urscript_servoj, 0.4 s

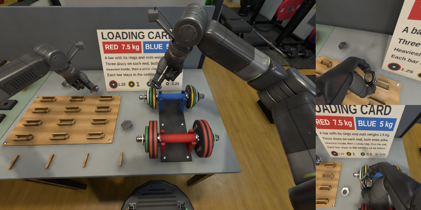R joints 86 25 -63 100 76 -96 104, 478 -6 998, -29 53 -79, 81 -31 -50, 44, tips 14 17 124, 24 75 125, 6 77 125, -10 42 56, -22 41 51. L joints 84 53 -79 83 75 -74 81, 581 302 872, -11 -49 -86, -68 -60 43, 44, tips 15 -16 124, 24 -76 125, 5 -76 125, -10 -42 56, -22 -42 51. Torso joints 241. Base. Head -2 47. Camera 116 -1 1322, 61 -2 -79, -3 -100 0
servoj([1.5052, 0.4438, -1.1023, 1.7514, 1.3290, -1.6736, 1.8079]) # right
rq_move(139) # right
set_thumb([0.014, 0.017, 0.124]) # right
set_index([0.024, 0.075, 0.125]) # right
set_middle([0.006, 0.077, 0.125]) # right
set_ring([-0.010, 0.042, 0.056]) # right
set_little([-0.022, 0.041, 0.051]) # right
servoj([1.4652, 0.9277, -1.3859, 1.4487, 1.3175, -1.2854, 1.4057]) # left
rq_move(137) # left
set_thumb([0.015, -0.016, 0.124]) # left
set_index([0.024, -0.076, 0.125]) # left
set_middle([0.005, -0.076, 0.125]) # left
set_ring([-0.010, -0.042, 0.056]) # left
set_little([-0.022, -0.042, 0.051]) # left
set_torso([0.241])
set_base([0.000, 0.000, 0.0000])
set_head([-0.0317, 0.8192])

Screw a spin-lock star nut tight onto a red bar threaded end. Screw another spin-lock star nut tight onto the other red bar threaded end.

servoj([1.2947, 0.8823, -0.8796, 2.0028, 1.6592, -1.5876, 1.9594]) # right
rq_move(178) # right
set_thumb([0.016, 0.041, 0.119]) # right
set_index([0.023, 0.064, 0.123]) # right
set_middle([0.006, 0.064, 0.122]) # right
set_ring([-0.011, 0.042, 0.057]) # right
set_little([-0.021, 0.041, 0.052]) # right
servoj([1.4079, 1.0405, -1.3380, 1.7185, 1.4971, -1.3849, 1.9658]) # left
rq_move(177) # left
set_thumb([0.017, -0.039, 0.119]) # left
set_index([0.023, -0.064, 0.123]) # left
set_middle([0.006, -0.065, 0.122]) # left
set_ring([-0.010, -0.042, 0.057]) # left
set_little([-0.021, -0.042, 0.051]) # left
set_base([0.000, 0.000, -0.0005])
